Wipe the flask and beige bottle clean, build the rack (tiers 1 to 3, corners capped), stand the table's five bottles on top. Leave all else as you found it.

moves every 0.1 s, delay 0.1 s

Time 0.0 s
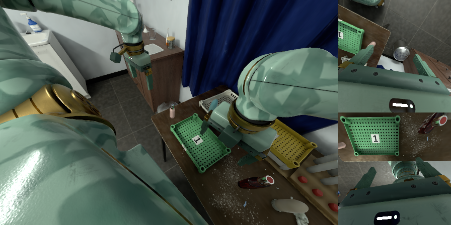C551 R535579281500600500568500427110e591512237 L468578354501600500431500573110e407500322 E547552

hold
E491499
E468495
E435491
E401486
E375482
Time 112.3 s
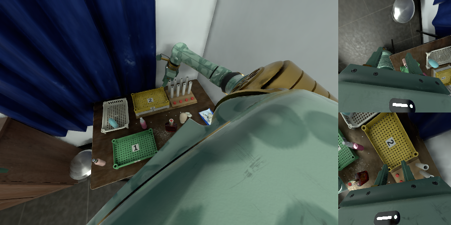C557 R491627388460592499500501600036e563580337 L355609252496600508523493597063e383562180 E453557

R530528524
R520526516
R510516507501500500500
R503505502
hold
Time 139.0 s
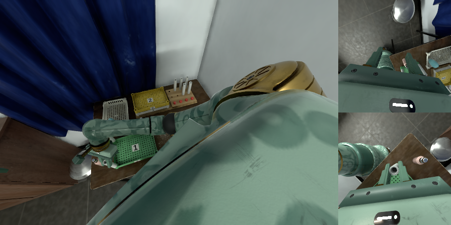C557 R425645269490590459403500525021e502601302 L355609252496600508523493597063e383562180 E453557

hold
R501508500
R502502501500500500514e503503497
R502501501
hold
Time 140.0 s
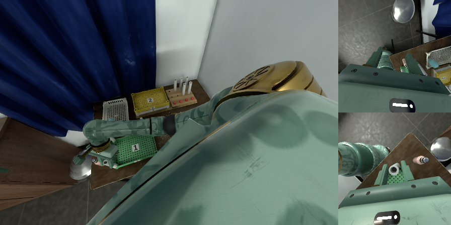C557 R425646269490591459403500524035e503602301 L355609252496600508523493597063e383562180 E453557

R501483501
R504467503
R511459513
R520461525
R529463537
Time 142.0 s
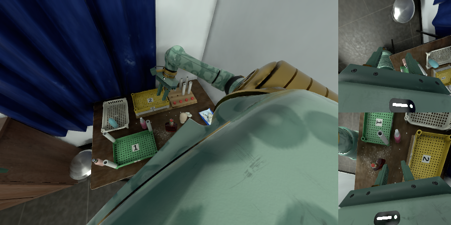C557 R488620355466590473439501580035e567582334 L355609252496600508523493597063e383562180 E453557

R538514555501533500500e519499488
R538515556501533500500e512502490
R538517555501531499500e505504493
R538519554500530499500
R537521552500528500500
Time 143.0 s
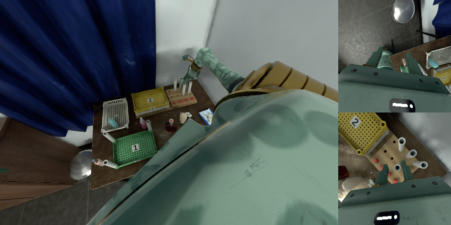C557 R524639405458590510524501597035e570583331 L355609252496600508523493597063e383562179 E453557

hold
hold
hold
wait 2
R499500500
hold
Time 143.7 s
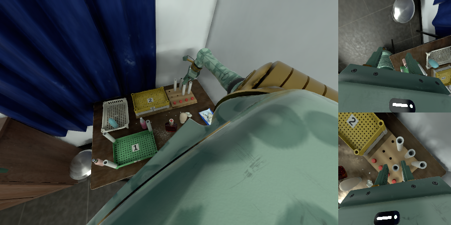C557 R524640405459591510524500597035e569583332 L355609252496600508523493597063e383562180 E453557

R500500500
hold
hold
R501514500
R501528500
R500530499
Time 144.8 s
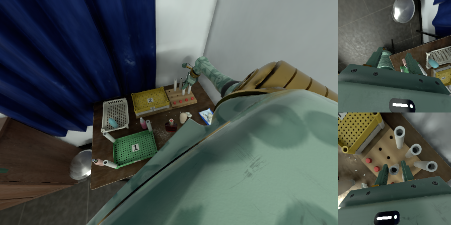C557 R524652405459591510524500597035e564586331 L355609252496600508523493597063e383562180 E453557

hold
hold
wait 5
R501499500
hold
hold
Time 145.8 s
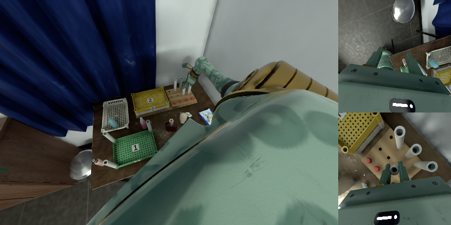C557 R524652406459591510524500597021e564586331 L355609252496600508523493597063e383562180 E453557

hold
R500482498500498499500
R498464496500495499500
R493455487500487500500
R487455476499480500500e516489500
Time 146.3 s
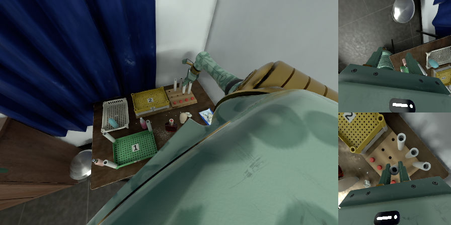C557 R523642404459591508519499598021e567584331 L355609252496600508523493597063e383562180 E453557

R479457463499475500500
R474463453499471500500
R471471445499468500500
R471477441499466500500
R471483439499465500500e502495502
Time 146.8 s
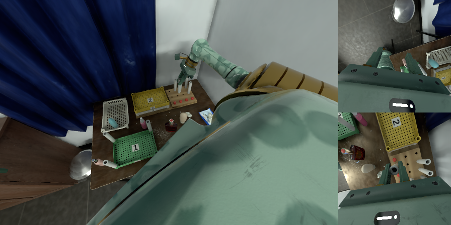C557 R511623382460591488470499595021e576578331 L355609252496600508523493597063e383562180 E453557

R473487440499465500500e496498504
R473491439499464500500e492500505
R475494439498464500500e488502507
R476497439498465500500e483505507
R478499439499465500500e479508506
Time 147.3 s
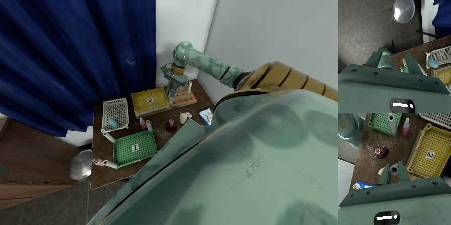C557 R497618351476591466420500560021e574577333 L355609252496600508523493597063e383562180 E453557

R479502439499465501500e474512505
R480504438499465501500e469515503
R481508438499465500500e465517501
R482511438500466500500e461519498
R484515438500468500500e460522492
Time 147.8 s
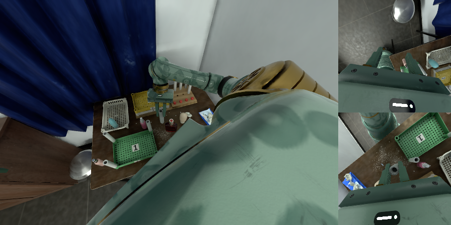C557 R486621319500591458400501500021e559584335 L355609252496600508523493597063e383562180 E453557

R486519441499470500500e461523487
R489524446499473501500e465524481
R492529452500476501500e471520481
R496529466500484500500
R499526480500492500500
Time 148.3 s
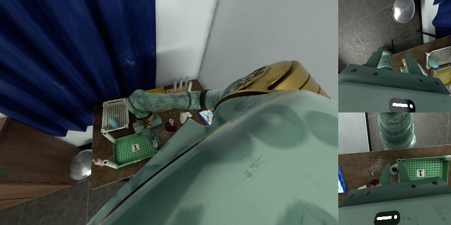C557 R481633291521591463412501452021e540595328 L355609252496600508523493597063e383562180 E453557

R500516492
R500506498500500501500
R500500500
hold
R501500500
R501504499
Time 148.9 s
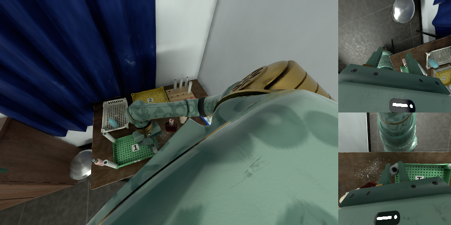C557 R480639287522591464414500449021e539600323 L355609252496600508523493597063e383562180 E453557

R502509499
R501511499
R501511499
R500511500
R500513500
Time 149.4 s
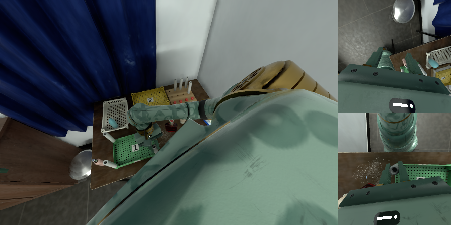C557 R481643287522591464414500449021e540602320 L355609252496600508523493597063e383562180 E453557

R500507500
R501504500
hold
hold
R501509499
R502513498
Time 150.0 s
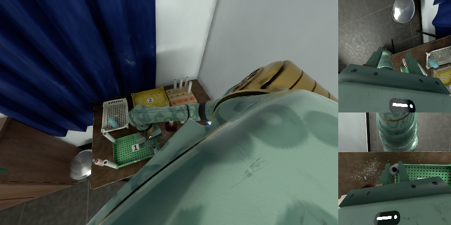C557 R481645287522590463414500449021e540603318 L355609252496600508523493597063e383562180 E453557

R502515497e504509486
Re504509486
R501508499
R500501500500500500513
R500500500
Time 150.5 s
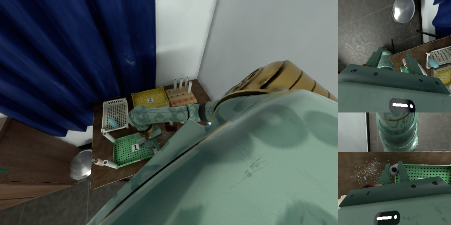C557 R481646287522590463414500449021e540603318 L355609252496600508523493597063e383562180 E453557

hold
hold
hold
hold
R499483501500502500500
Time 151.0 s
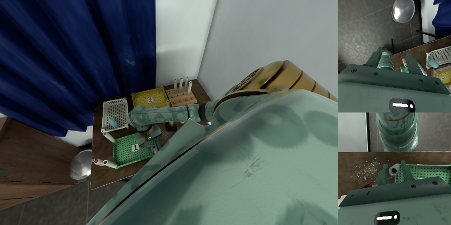C557 R481646287522590463414500449034e540603318 L355609252496600508523493597063e383562180 E453557

R497468503501505499500
R490461513502514497500e489478529
R482462525502522495496e487475530
R478467537503528494500e489474529
R478476545504532493496e494476525
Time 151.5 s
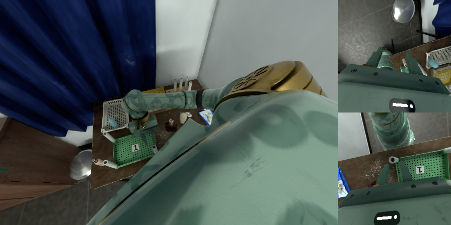C557 R475630294518591462405506471030e536595329 L355609252496600508523493597063e383562180 E453557

R481486550505534493500e499480518
R485495552507533494500e503486512
R490504552508532495500
R493511552509533495500
R495517551510533495500
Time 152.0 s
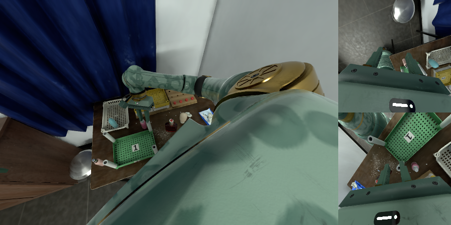C557 R467626321505594465407517531026e535585338 L355609252496600508523493597063e383562180 E453557

R497521551512533495500
R501525551513531495500
R503530551513531496500e501508493
R505535550514531496500e499511491
R507538549514529496500
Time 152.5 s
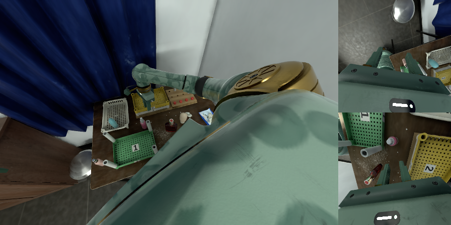C557 R466639348499599484443512581026e537586338 L355609252496600508523493597063e383562180 E453557

R507537540512521497500
R506531528509513499500
R504519514505506500500
hold
R500501499501500500500
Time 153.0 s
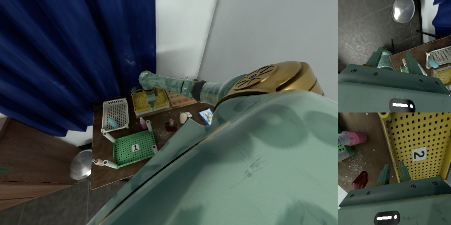C557 R468654364500600499469501595026e534589334 L355609252496600508523493597063e383562180 E453557

hold
hold
R501500500
hold
R501505500
R500514499
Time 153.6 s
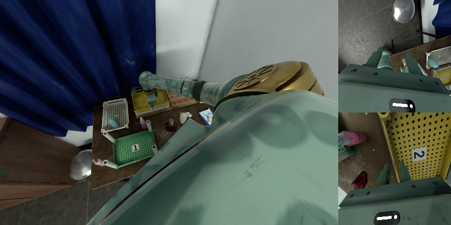C557 R468654364500600500469500595026e534589334 L355609252496600508523493597063e383562180 E453557

R500520499
R500520499
R500514499
R500506500
hold
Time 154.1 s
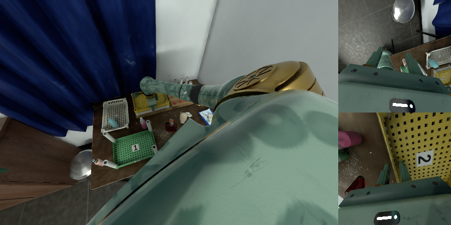C557 R469663364500600500469500595026e532592332 L355609252496600508523493597063e383562180 E453557

hold
R500499500500500500474
hold
hold
R501500499
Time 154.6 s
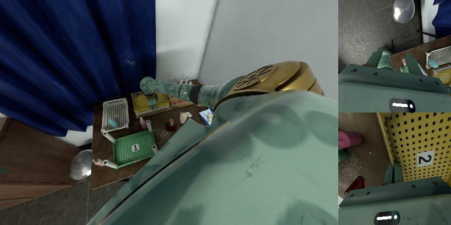C557 R468663364500600500469500595002e532592332 L355609252496600508523493597063e383562180 E453557

hold
hold
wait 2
R500483499
R500465496
R498454486
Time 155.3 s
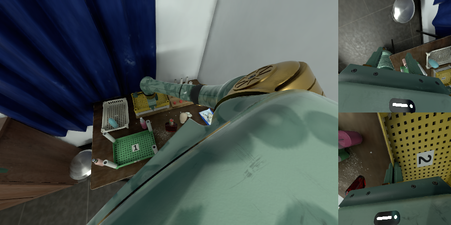C557 R469660363500600500469500595002e533591332 L355609252496600508523493597063e383562180 E453557

R496451472
R493454459
R492458451
R491464444
R491470441
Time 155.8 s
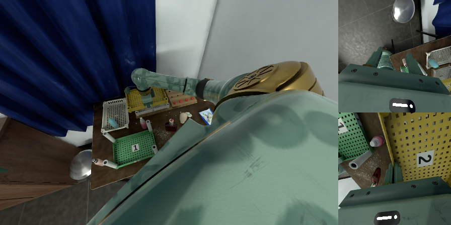C557 R466637348500600500469500595002e538587336 L355609252496600508523493597063e383562180 E453557

R489476438e483498501
R489481436e477500498
R489488437e473501496
R489494441e471502493
R491500452e475505490
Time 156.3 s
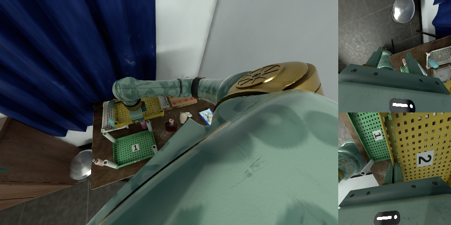C557 R461626316500600500469500595002e529586337 L355609252496600508523493597063e383562180 E453557

R493504465
R496504480
R499501493
hold
hold
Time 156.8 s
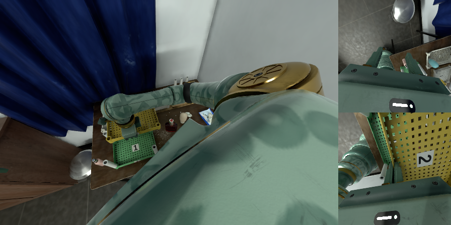C557 R458627300500600500469500595002e521588333 L355609252496600508523493597063e383562180 E453557

R495499480
R491500461
R490500455e471505483
R491501461e476506482
R494504471e484506483
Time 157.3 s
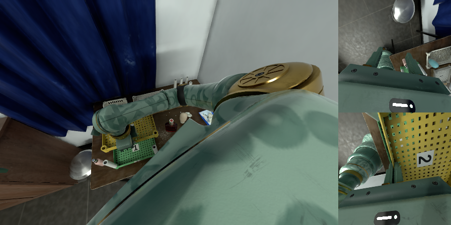C557 R455627288500600500469500595002e513589329 L355609252496600508523493597063e383562180 E453557

R496508481
R498510490
R499510496
R500510500
R501510500
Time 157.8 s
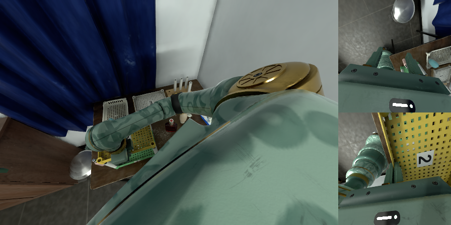C557 R453632279500600500469500595002e509593322 L355609252496600508523493597063e383562180 E453557

R501510500
R500510500
R500506500
hold
hold
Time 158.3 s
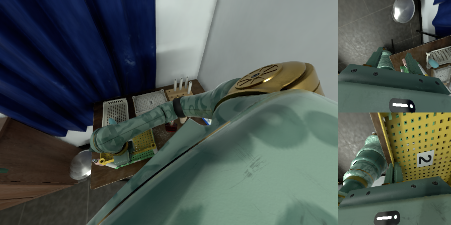C557 R453637279500600500469500595002e511596320 L355609252496600508523493597063e383562180 E453557

R501501500500500500522
hold
hold
hold
R500490501
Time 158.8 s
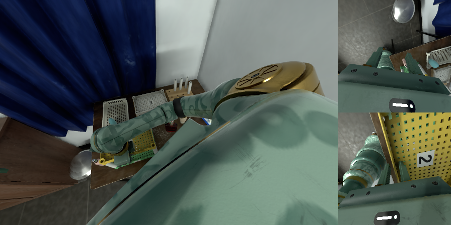C557 R453637279500600500469500595024e511596320 L355609252496600508523493597063e383562180 E453557

R500474501
R502461508500504500506e486475522
R505457520501509499500e489466531
R509460534502515498507e498460537
R513464548504521498500e511457540
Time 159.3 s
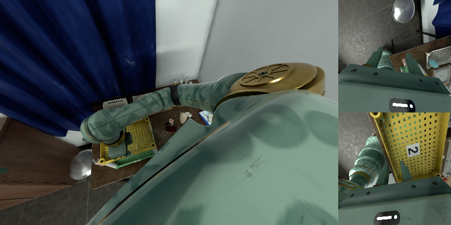C557 R454621284500600501477499597036e507586328 L355609252496600508523493597063e383562180 E453557

R516471558505526498500e524461537
R519479563505529499500e533467532
R521486564506530499500e539474526
R522492564507531499500e540479520
R523496564507532500500e540483515
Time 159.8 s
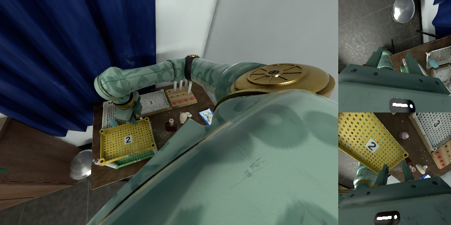C557 R463609316505599509526490596036e520568346 L355609252496600508523493597063e383562180 E453557

R524500564508533501500e539488510
R525502565508533502500e537491506
R525505564509533502500e534494503
R526508563509533503500e530496500
R526510562510533504500e527499498
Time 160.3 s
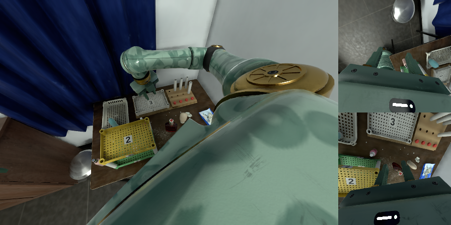C557 R476610350510598518576480562036e540562351 L355609252496600508523493597063e383562180 E453557

R527512560510532504500
R528514559510531505500
R529517560511531506500
R529519559511530506500
R529521557511528506500
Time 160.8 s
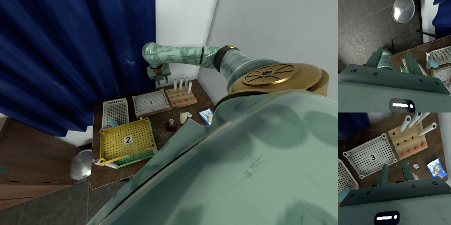C557 R490618382515595527598482506036e552562350 L355609252496600508523493597063e383562180 E453557

R529524557511527506500
R529527554510525506500
R529529551509523507500
R525531543508518506500
R519530531506511504500
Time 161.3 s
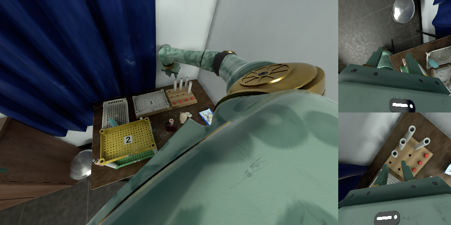C557 R506632411520592535591496458036e552565348 L355609252496600508523493597063e383562180 E453557

R511523519504505502500
R504511508
hold
hold
R499500499500500500500
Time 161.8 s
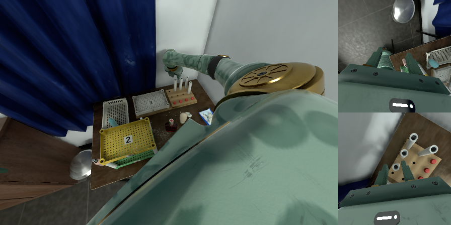C557 R510639418520591537588500452036e548569348 L355609252496600508523493597063e383562180 E453557

hold
R500500499
R501508500
R502522501
R501528501
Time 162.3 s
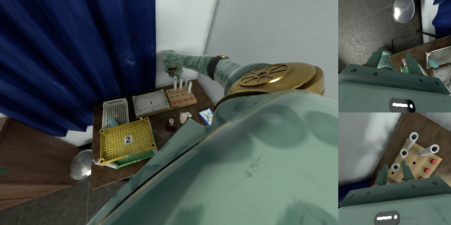C557 R510642418520591537588500452036e547570347 L355609252496600508523493597063e383562180 E453557

R501525500
R500516500
R500507499
hold
hold
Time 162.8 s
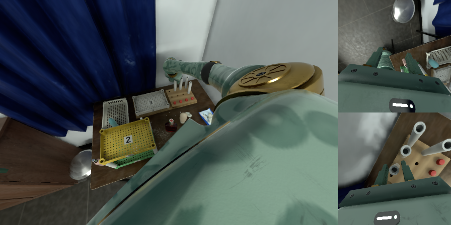C557 R510651418521591537588500452036e542574346 L355609252496600508523493597063e383562180 E453557

R501499500500500500464
hold
hold
hold
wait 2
R499482499500498500500
